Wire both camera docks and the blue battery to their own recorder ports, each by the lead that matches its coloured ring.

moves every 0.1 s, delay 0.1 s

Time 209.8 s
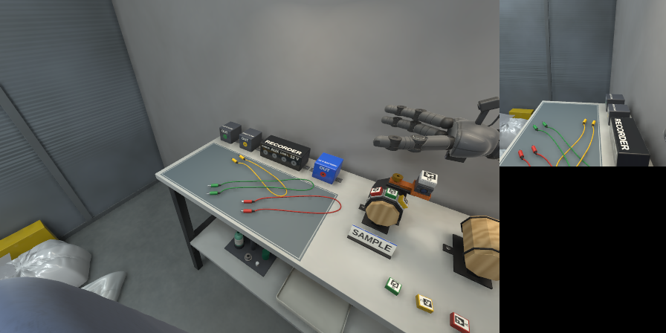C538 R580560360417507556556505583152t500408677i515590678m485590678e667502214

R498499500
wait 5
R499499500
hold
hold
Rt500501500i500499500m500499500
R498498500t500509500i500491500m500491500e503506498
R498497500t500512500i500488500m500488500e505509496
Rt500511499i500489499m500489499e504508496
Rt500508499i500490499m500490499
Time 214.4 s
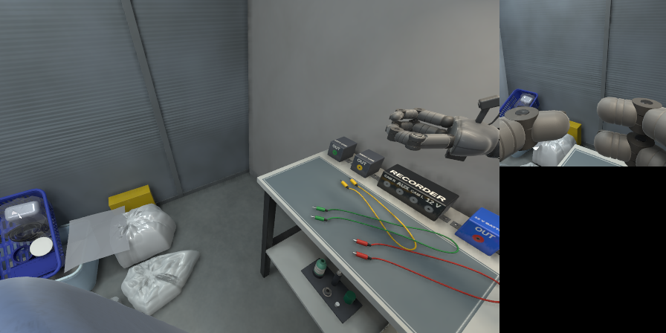C538 R580559360417507556556505583021t500478659i515521660m485521660e668504213

R496505489493501499500e504502485
R495506486485504493500e502494472
R496505486478508486500e497483466
R495503487476512481500e490473470
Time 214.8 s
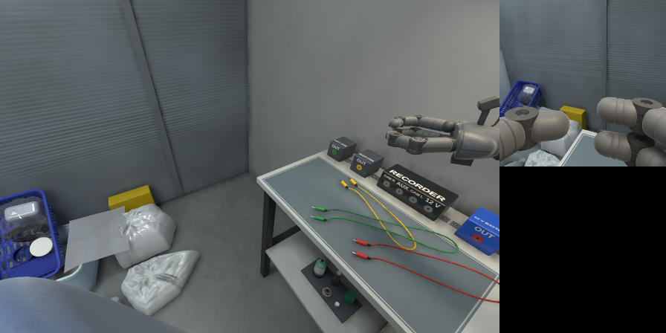C538 R579563356422524557561515577021t500478659i515521660m485521660e668501203

R494503488477515478500e486468480
R494504490478516476500e482465494
R495504491481519475500e480465507
R494506491484522473500e472457520
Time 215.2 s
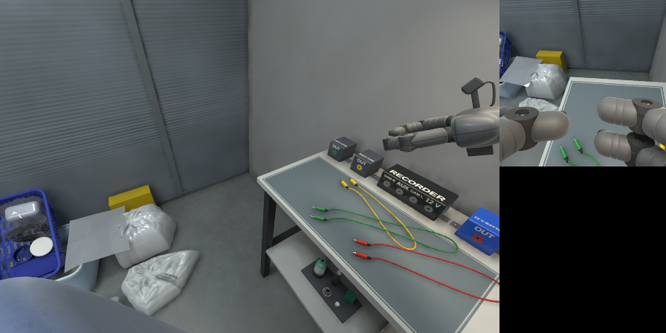C538 R578566351449562559582514556021t500478659i515521660m485521660e662488200

R494507491486524473500e460446532
R493508490489526476500e454447540
R492511490493528479500e457459549
R493514488496530485500e463474554
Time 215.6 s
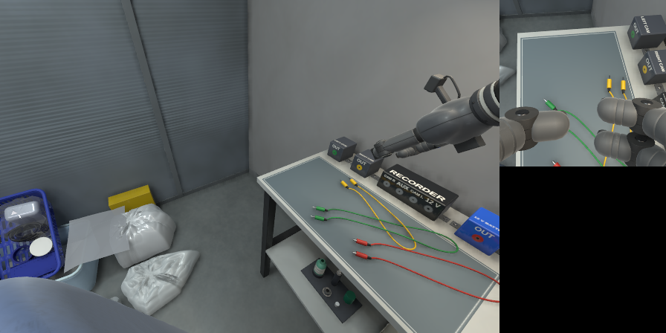C538 R578570347494581558597491522021t500478659i515521660m485521660e647469215

R495519486498533499500e476488543
R496524483501536513500e490498525
R497528482504538521500e500506516
R496530483504537524500e507513512
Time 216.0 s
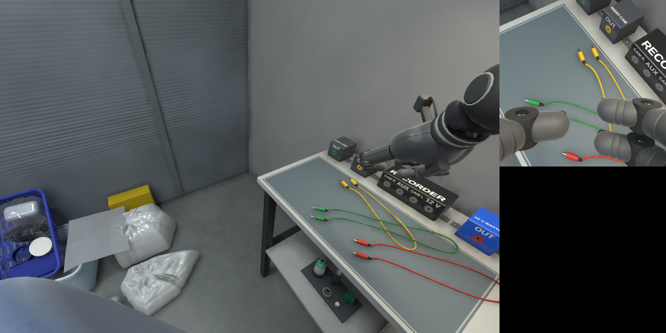C538 R577579340513582557596504473021t500478659i515521660m485521660e641467227

R496530486502536528500e516522506
R497528488499534530500e525528499
R499527490494532532500e531535493
R499527492488530533500e531539492
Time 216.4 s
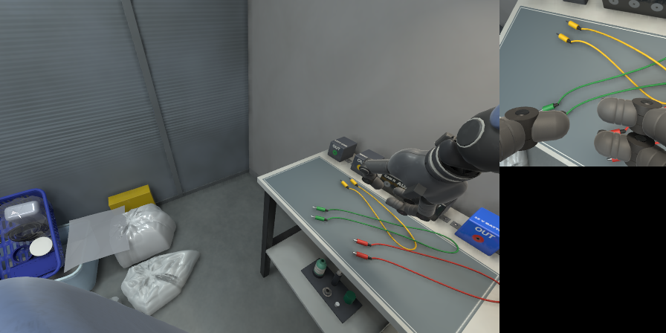C538 R576592334504586551562538431021t500478659i515521660m485521660e649477227

R499526495482530530500
R499525496476531526500
R498525498472532519500
R498525499470533512500e491512541
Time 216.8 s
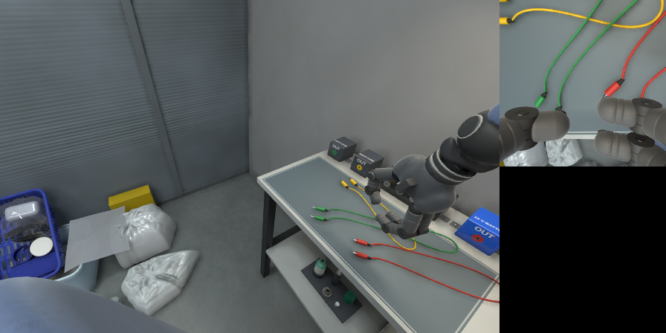C538 R575603332487596525510526404021t500478659i515521660m485521660e655489233

R498525500471534504500e479505552
R498524500474532497500e474503555
R497522500481526493500e475504549
R497520500488519492500e480505538
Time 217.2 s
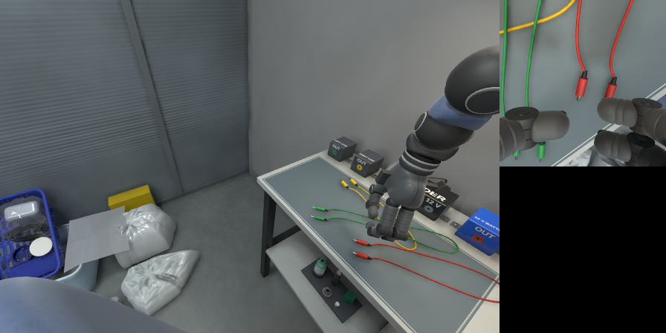C538 R575614331490599494466491406021t500478659i515521660m485521660e646491253

R499516499494511494500e489506523
R499512500e496507512
R499506500e499505505
Re500502501
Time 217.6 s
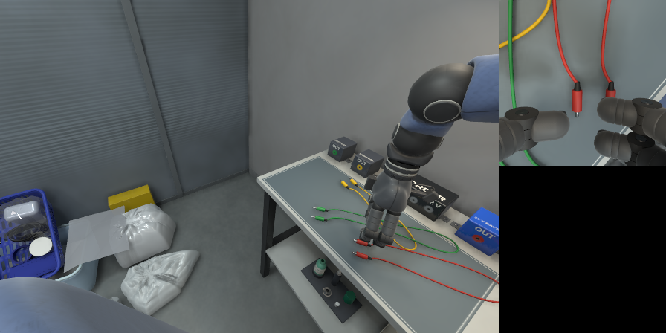C538 R575619331494599489456488411021t500478659i515521660m485521660e643493260

hold
hold
R501511499500499500500
R504522498500498500500
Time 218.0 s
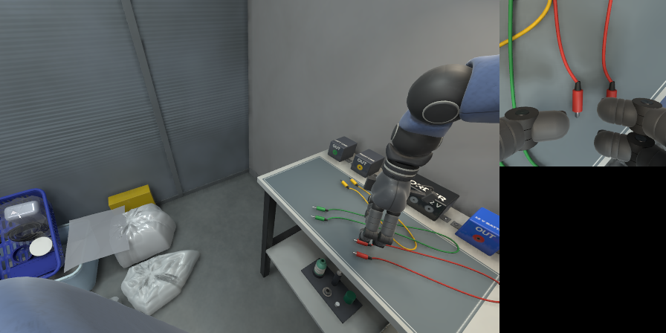C538 R576621331495599489457488411021t500478659i515521660m485521660e644493260

R504528498500498500500
R502524499
R500518499500499499500
R499512499
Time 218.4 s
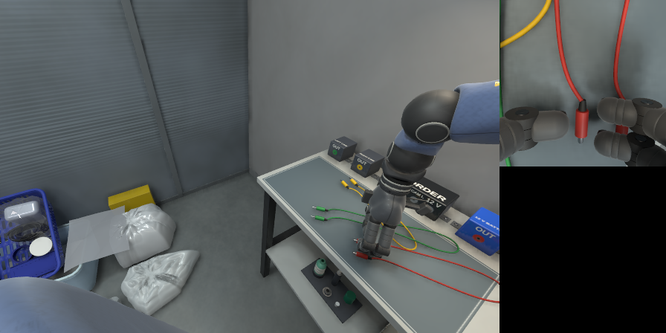C538 R577631330495599489459488410021t500478659i515521660m485521660e645500263

hold
hold
R499499500
hold
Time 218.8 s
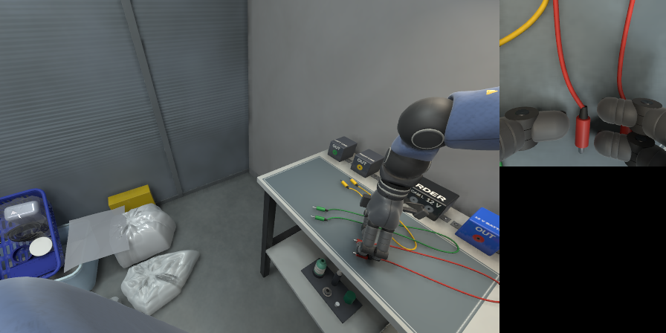C538 R577633330495599489459488410020t500478658i515521660m485521660e646501264

hold
hold
hold
R499499501
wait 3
R498500498t500505500i500495500m500495500
R498500496e501499499
Rt500505500
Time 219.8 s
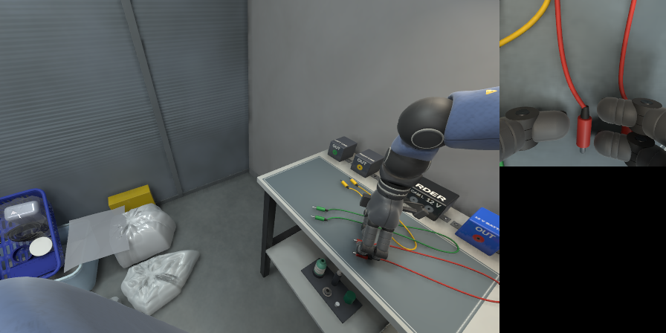C538 R577633330495599489459488410016t500480658i515519660m485519660e646501264

Rt500503500i500495500m500496500
Rt500503500i500495500m500496500
Rt500503500m500496500
Rt500503500i500495500m500496500
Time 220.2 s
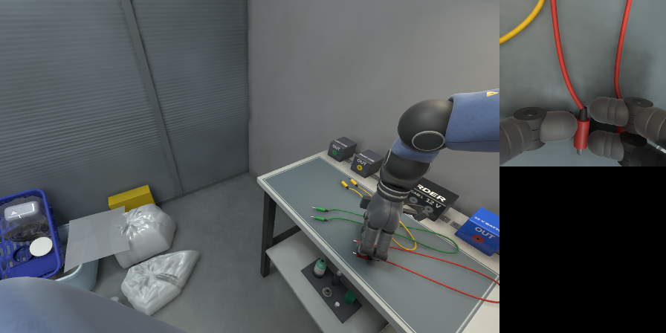C538 R577633329495599489459488410006t500484658i515513660m485514660e646501264

Rt500498500i500495500m500501500
Rt500502498i500498499m500498499
Rt500503498
Rt500504498m500497499
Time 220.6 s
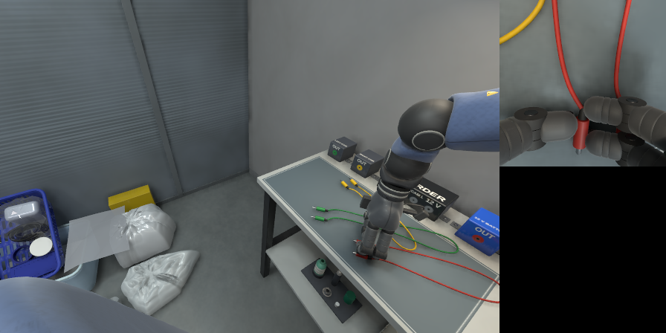C538 R577633329495599489459488410004t500485658i515510660m485513660e646501264

Rt500503499
hold
hold
R499492500
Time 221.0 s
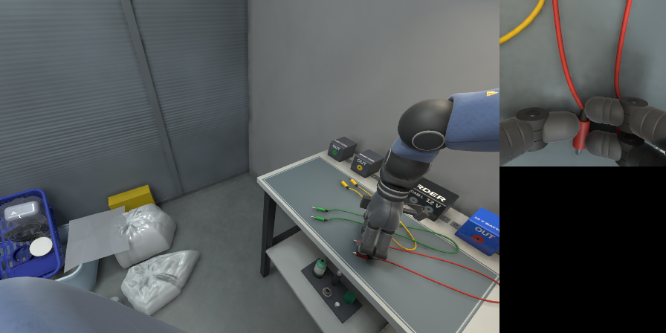C538 R577633329495599489459488410004t500486658i515511660m485513660e646501264

R500483500501501500500
R504473501503509499500
R510468502507518498500t500503499i500498499m500497499
R514473502515527497500t500504498i500497499e520492460
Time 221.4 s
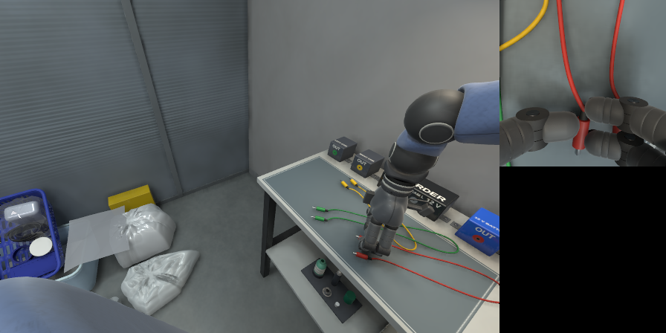C538 R578626329495600492451491413003t500486658i515511660m485513659e648496256

R515482502522533496500m500496499e524498456
R515489502526537497500t500505497i500496498m500496498e523504460
R516492503527538498500m500495498e518505470
R518495505523539501500t500506497i500495498e513506480
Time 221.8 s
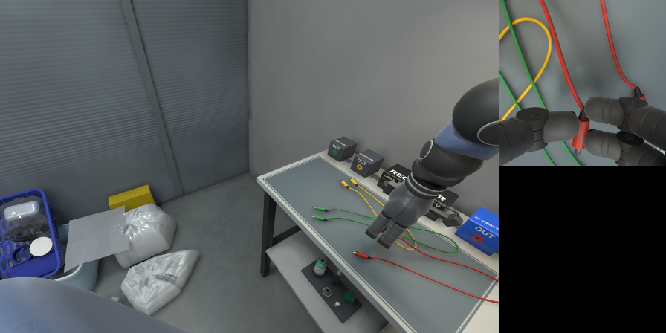C538 R585618332504597524417517447003t500486658i515511660m485512660e656495241

R520496506517541506500e510508487
R522498508509542512500t500507496i500495497m500494497e511511489
R523498508503541517500e513513486
R523500509497539522500t500508496i500494497m500493497e517519482
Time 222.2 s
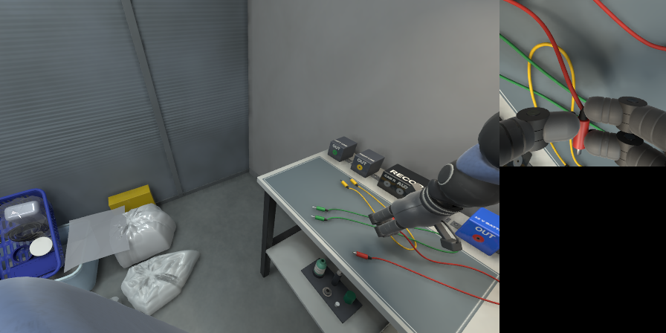C538 R595617335513592538401512507003t500486658i515510660m485512660e660499236

R521500508492536526500e520525478
R522501508491535528500t500509495i500493496m500492496e522531476
R523503509491534528500e522535476
R527506511494530523500t500510494i500492495m500491495
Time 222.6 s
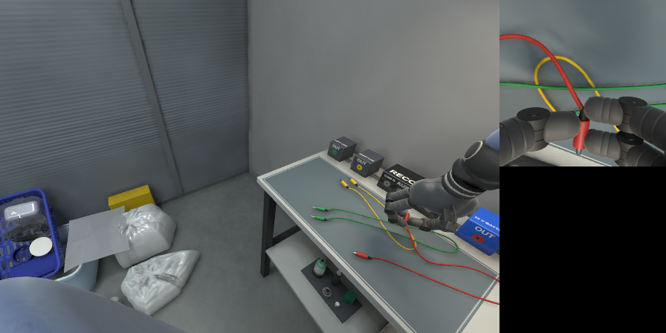C538 R604618338495597525420481557002t500486659i515510660m485512660e668510227

R531510512496525516500
R531513512499515508500
R527515513500506502500t500511493i500491495m500490494
R519512510e503509501
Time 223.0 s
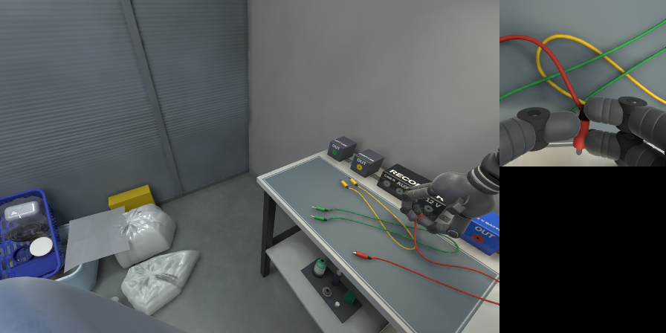C538 R616623342482595524446470578002t500486659i515510660m485512660e672520223

R510509506t500512492i500490494m500489494e501505502
R504503502e501503500
Re501503499
Rt500514492i500489494m500488494
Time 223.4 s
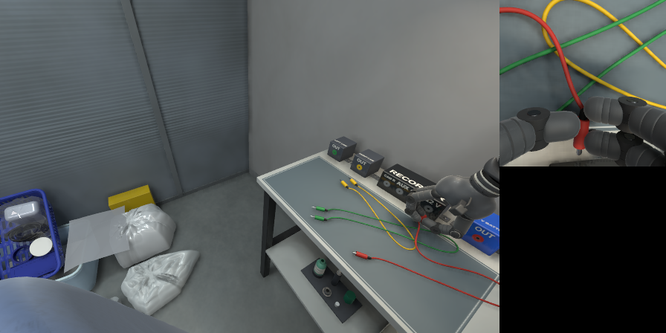C538 R621627344483595524446470579002t500486659i515510660m485512660e672521223

hold
R499498501500500500500t500514491m500487493
Rt500515491i500488493
R499499500
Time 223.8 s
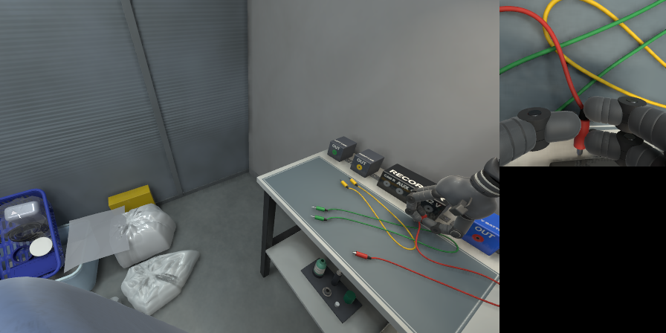C538 R621626345483595524446470579002t500487659i515510660m485512660e672521224

Rt500515490m500486492
Ri500487492m500485492
Rt500516489m500485491
R499499502500501500500
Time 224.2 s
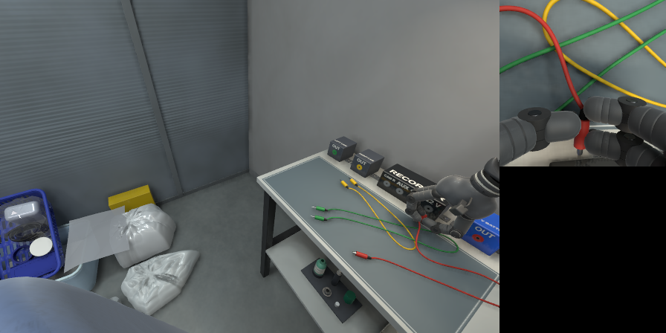C538 R621626345483595524446470579002t500487659i515510660m485512660e672521223

R500498505500502501500
R502498507499502502500t500517488i500486491m500484491
R504498508499502502500
R506499508t500518487i500485490m500483490
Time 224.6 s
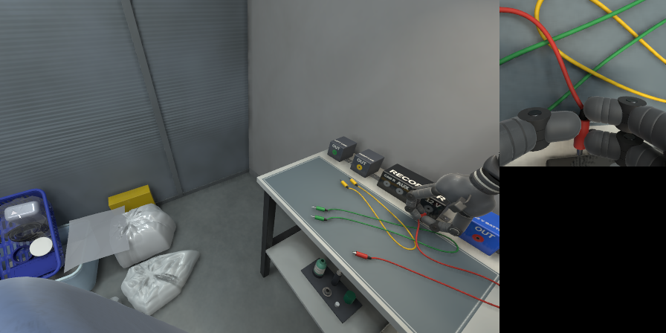C538 R622626347481595524449470580002t500487659i515510660m485512660e672522225

R506499507500501501500
R506498506
R506498504t500519486i500484489m500482489
R505499503
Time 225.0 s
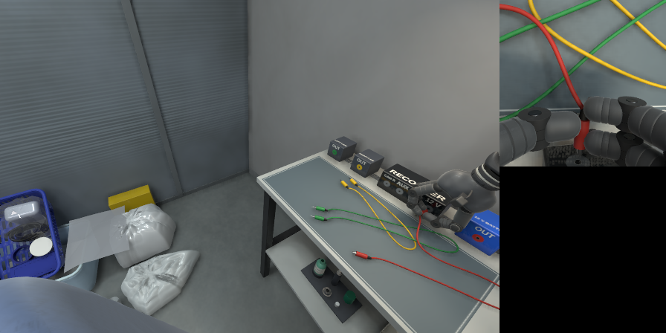C538 R625626350480595524450469581002t500487659i515510660m485512660e672523226

R504499503
R502499503t500520485i500483489m500481489
hold
hold
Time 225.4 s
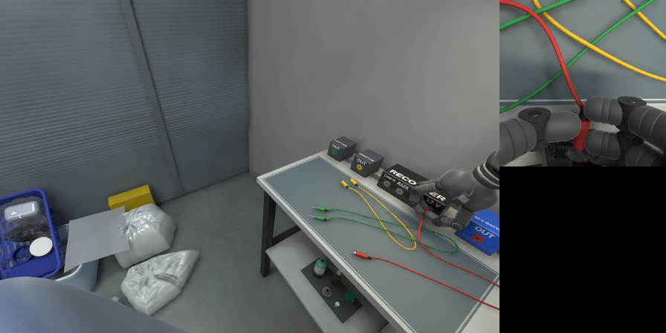C538 R627626351480595524450469581001t500487659i515510660m485512660e672523226

hold
R501499501
R503499503500499500500e499498502
R505498504
R506498504
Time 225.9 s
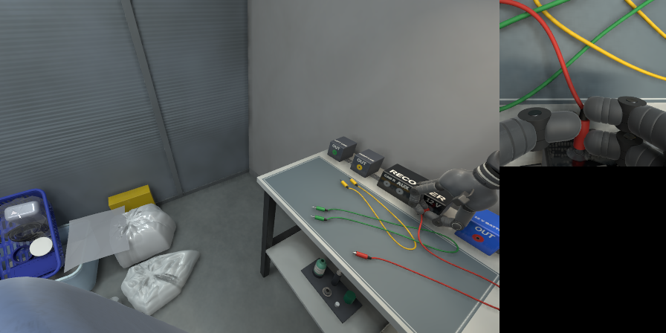C538 R627627351480595524449469580001t500487659i515510660m485512660e672522227

R507498505
R508498505
hold
R505498504
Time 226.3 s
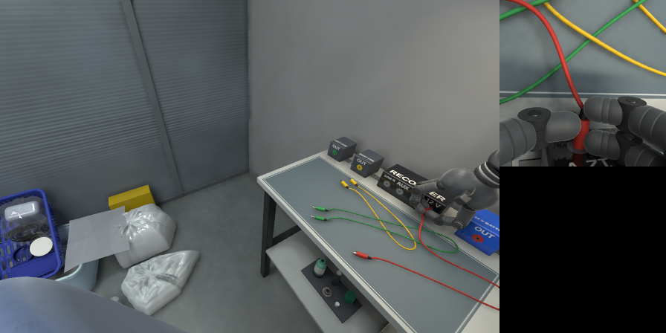C538 R629627352480595524448469580001t500487659i515510660m485512660e672522227

hold
hold
R501498502
R498498500
hold
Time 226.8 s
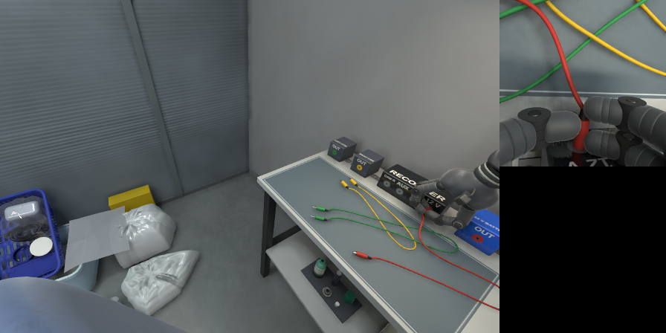C538 R629627352481595524448469580001t500487659i515510660m485512660e672522227

R498498500
hold
hold
R499498500t500511493i500491495m500490495
Rt500501500i500499500m500499500
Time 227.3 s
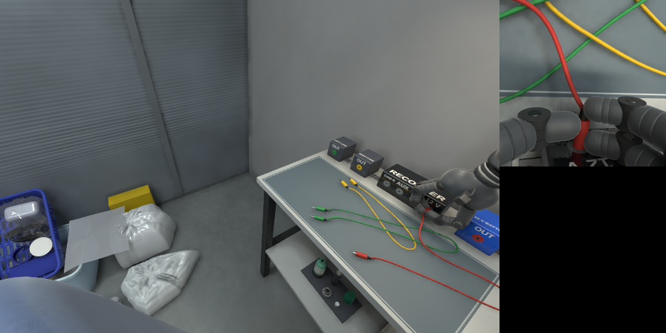C538 R628627351481595524448469580002t500487659i515510660m485512660e671522227

Rt500498500i500501500m500501500
Rt500497500i500503500m500503500
Rt500496500i500504500m500504500
R500499501t500492500i500509500m500509500
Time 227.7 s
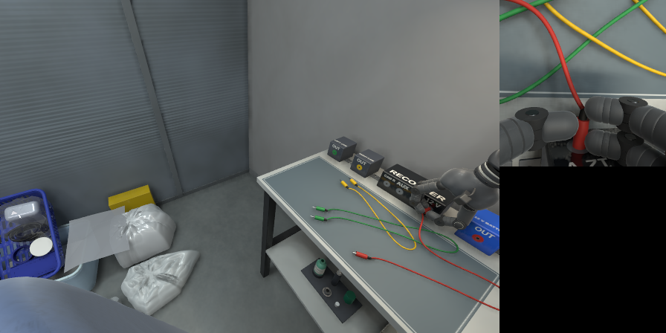C538 R628626351480595524448469580007t500484659i515512661m485514660e672522227

Ri500509500m500510500
Rm500510500
Rt500499500m500508500
hold
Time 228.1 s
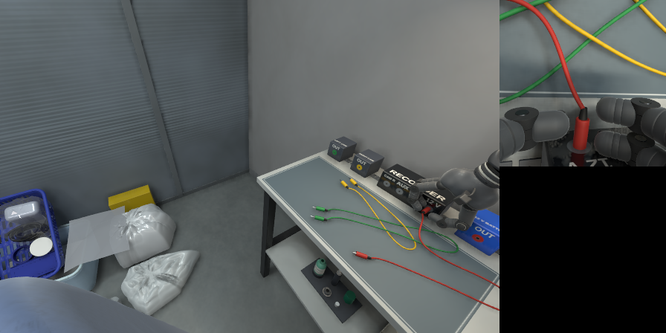C538 R628626351480595524449469580022t500477659i515521661m485523660e672522227

Ri500500499
R500498500m500502500
R500494499m500501500
R500488497m500500501
R495479492t500500499
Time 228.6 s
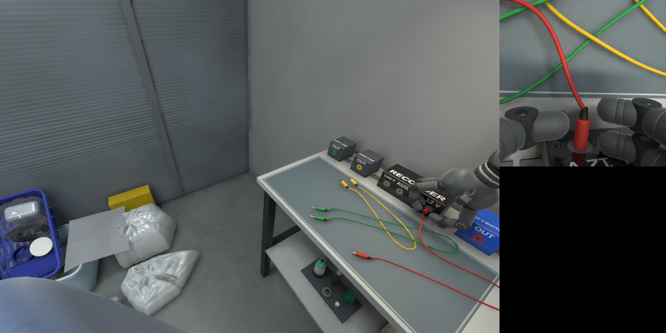C538 R628625351480595524449469580023t500477659i515521660m485525660e671521226

R486468484m500498500
R473464478500496498500m500497500e497478486
R461470475501490495500m500496500e494476492
R454479477503484489500e491475500
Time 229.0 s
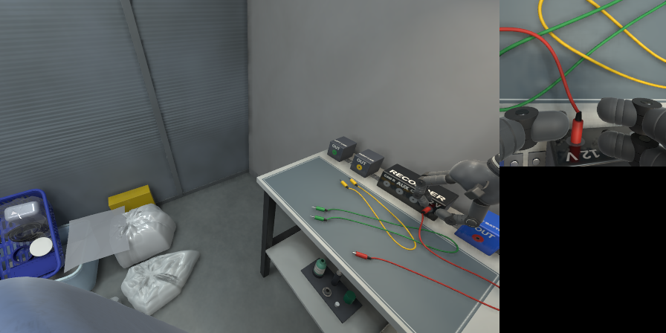C538 R621613344481595524445470578022t500477658i515521660m485523660e670513221

R457488481506478482500e488474507
R462493484509473476500e485471511
R467496486510471473500e483471514
R469498486510470472500e482474517
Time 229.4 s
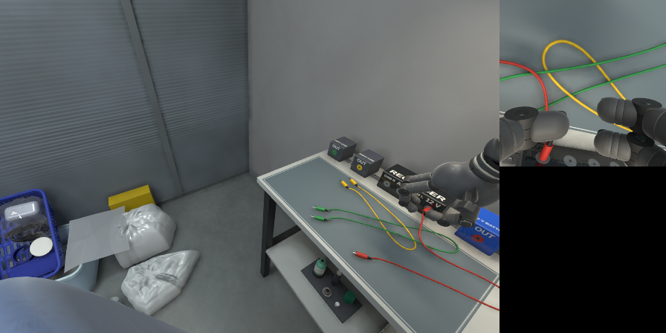C538 R605609337500595531416483552021t500477658i515521660m485521660e664501225

R470499487509469473500e483478519
R469500487506467475500e485483519
R468501487501465479500e488488516
R468503488494463484500e492494511
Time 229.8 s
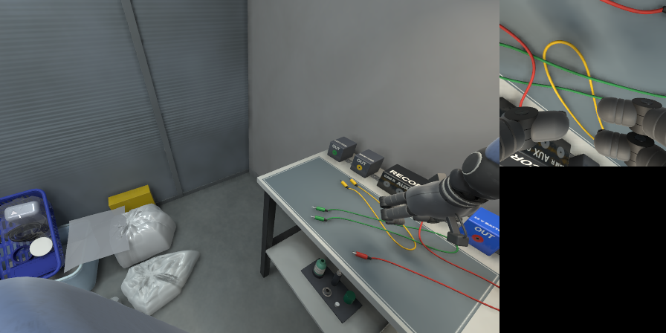C538 R593609332517588545401514508021t500477658i515521660m485521660e657492234

R469503489487463489500e494497510
R470504491482464494500e494499512
R472505493477465497500e492499518
R475507494475466499500e487499526
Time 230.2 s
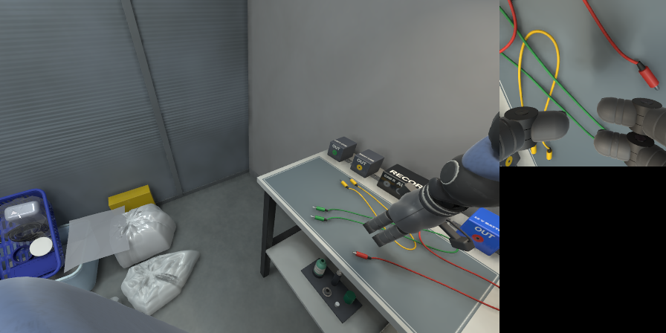C538 R581611328508594534415524454021t500477658i515521660m485521660e653490240

R476510495475467500500e482500534
R478512495479471500500
R481514495486476499500
R487514496493483499500
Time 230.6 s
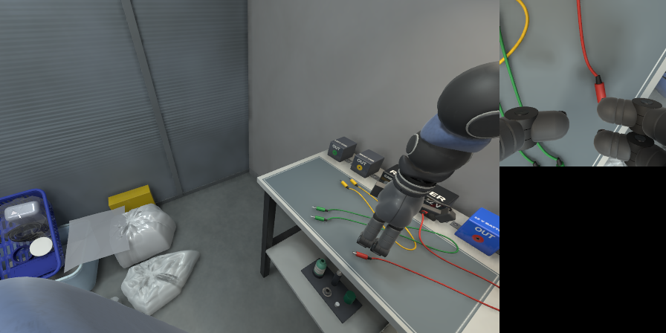C538 R571616324500600504445503417021t500477658i515521660m485521660e645489254

R492513497497491499500
R496509499
R498504500
hold
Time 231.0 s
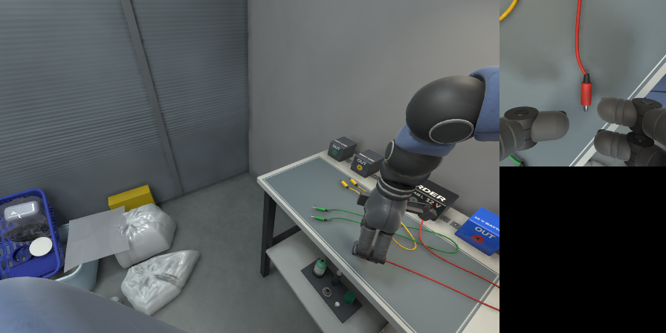C538 R569621323501600500455500411021t500477658i515521660m485521660e644491258

hold
R504509496500499501500
R509520492500497501500e512514495
R509524491
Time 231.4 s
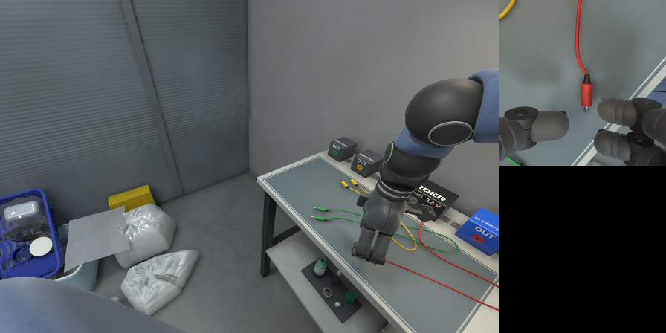C538 R570624322500600500456500410021t500477658i515521660m485521660e647494257

R505521494500498500500
R502516497
R501510499
R499504500
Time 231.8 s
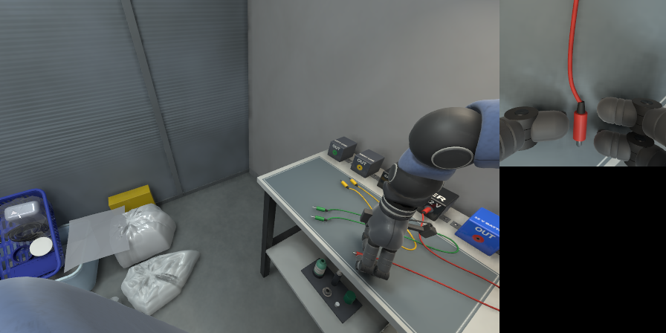C538 R572632320500600500458500409021t500477658i515521660m485521660e648499258

R499501500
hold
hold
R499499500t500503500i500496500m500495499
R500500500t500504500i500495500m500495499
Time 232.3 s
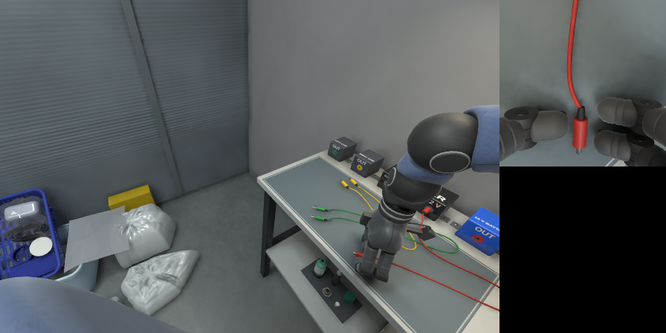C538 R573633320500600500458500409021t500477658i515521660m485520660e648499258

Rt500504500m500495500
Rt500504500i500495500m500495500
Rt500503500i500495500m500496500
Rt500503500i500495500m500495500
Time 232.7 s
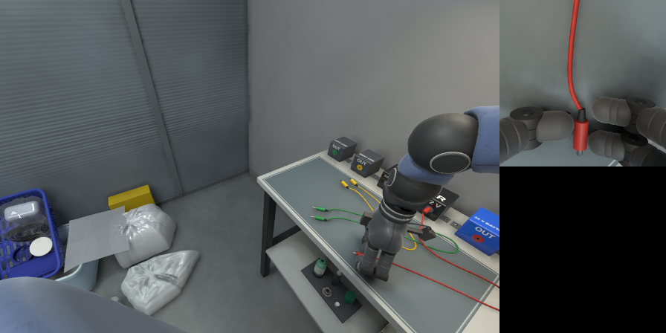C538 R573633320500600500458500409010t500482658i515515660m485514660e649500258

Rt500504500i500495500m500495500
Rt500499500i500495500m500501500
Rt500500499i500500499m500499500
Rt500508495i500495496m500493496
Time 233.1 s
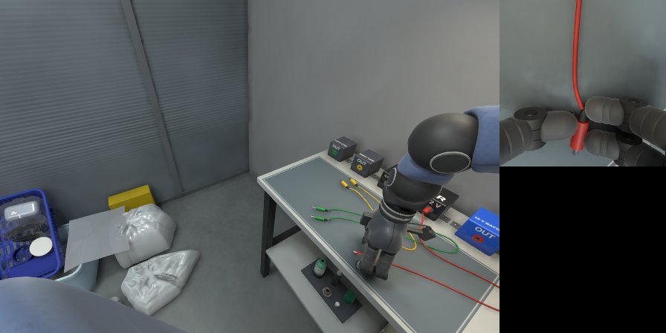C538 R573633320500600500458500409006t500483659i515510660m485512660e649500258

Rt500517490i500489493m500486492
Rt500521486i500484490m500482489
Rt500519487i500485491
Rt500520487i500483491m500482490
